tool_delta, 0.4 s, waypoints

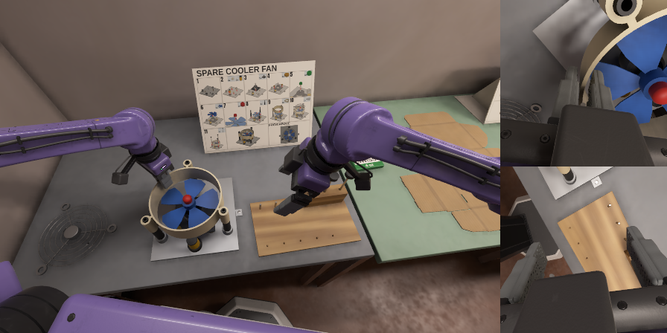R 74 425 249, -37 93 6, 18 0 98, 94. L -245 547 347, 1 100 0, 79 0 -61, 16. Base. Head 8 54. Camera 679, 0 81 59, 100 0 0

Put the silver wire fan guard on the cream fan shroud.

R500500500500500500500 L494492450501500500500 B500500500 E499500
